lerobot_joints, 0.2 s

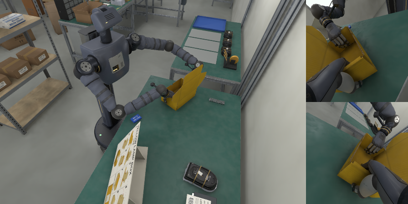R joints 49 3 -62 86 55 -70 -16, 465 147 828, 1 0 -100, 16 99 0, 23, tips 15 32 122, 21 69 125, 4 70 124, -12 69 121, -28 69 110. L joints 56 59 -64 71 111 -81 -94, 508 370 816, 2 2 -100, 12 99 3, 10, tips 15 -34 124, 20 -56 123, 4 -61 124, -13 -67 121, -27 -59 109. Torso joints 659. Base. Camera 909 -685 1797, -40 56 -72, 80 59 2
{"right_j1.pos": 48.8, "right_j2.pos": 3.0, "right_j3.pos": -61.7, "right_j4.pos": 85.7, "right_j5.pos": 54.7, "right_j6.pos": -70.4, "right_j7.pos": -15.9, "right_grip.pos": 24, "right_thumb_x.pos": 15.5, "right_thumb_y.pos": 31.7, "right_thumb_z.pos": 122.3, "right_index_x.pos": 20.7, "right_index_y.pos": 69.1, "right_index_z.pos": 124.9, "right_middle_x.pos": 3.8, "right_middle_y.pos": 69.8, "right_middle_z.pos": 124.4, "right_ring_x.pos": -12.2, "right_ring_y.pos": 69.3, "right_ring_z.pos": 121.2, "right_little_x.pos": -28.0, "right_little_y.pos": 69.2, "right_little_z.pos": 109.7, "left_j1.pos": 55.9, "left_j2.pos": 59.1, "left_j3.pos": -63.5, "left_j4.pos": 71.1, "left_j5.pos": 111.3, "left_j6.pos": -80.7, "left_j7.pos": -93.8, "left_grip.pos": 10, "left_thumb_x.pos": 15.1, "left_thumb_y.pos": -34.0, "left_thumb_z.pos": 124.5, "left_index_x.pos": 20.5, "left_index_y.pos": -56.4, "left_index_z.pos": 123.3, "left_middle_x.pos": 4.2, "left_middle_y.pos": -60.9, "left_middle_z.pos": 124.0, "left_ring_x.pos": -12.7, "left_ring_y.pos": -67.4, "left_ring_z.pos": 121.1, "left_little_x.pos": -27.2, "left_little_y.pos": -58.7, "left_little_z.pos": 109.4, "t1.pos": 659.3, "forward.pos": 0.0, "left.pos": 0.0, "turn_left.pos": 0.0}

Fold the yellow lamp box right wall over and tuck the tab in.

{"right_j1.pos": 48.3, "right_j2.pos": 3.2, "right_j3.pos": -61.8, "right_j4.pos": 84.8, "right_j5.pos": 54.7, "right_j6.pos": -69.6, "right_j7.pos": -16.9, "right_grip.pos": 2, "right_thumb_x.pos": 16.5, "right_thumb_y.pos": 44.7, "right_thumb_z.pos": 119.3, "right_index_x.pos": 20.6, "right_index_y.pos": 56.1, "right_index_z.pos": 121.9, "right_middle_x.pos": 3.8, "right_middle_y.pos": 63.8, "right_middle_z.pos": 123.4, "right_ring_x.pos": -12.1, "right_ring_y.pos": 66.1, "right_ring_z.pos": 120.3, "right_little_x.pos": -27.9, "right_little_y.pos": 67.3, "right_little_z.pos": 109.7, "left_j1.pos": 55.5, "left_j2.pos": 57.8, "left_j3.pos": -64.0, "left_j4.pos": 68.2, "left_j5.pos": 111.4, "left_j6.pos": -81.3, "left_j7.pos": -94.8, "left_grip.pos": 0, "left_thumb_x.pos": 16.0, "left_thumb_y.pos": -41.7, "left_thumb_z.pos": 122.4, "left_index_x.pos": 20.5, "left_index_y.pos": -59.3, "left_index_z.pos": 124.3, "left_middle_x.pos": 3.6, "left_middle_y.pos": -62.0, "left_middle_z.pos": 124.9, "left_ring_x.pos": -12.6, "left_ring_y.pos": -66.6, "left_ring_z.pos": 121.1, "left_little_x.pos": -27.1, "left_little_y.pos": -58.6, "left_little_z.pos": 109.4, "t1.pos": 658.5, "forward.pos": 0.0, "left.pos": 0.0, "turn_left.pos": 0.0}
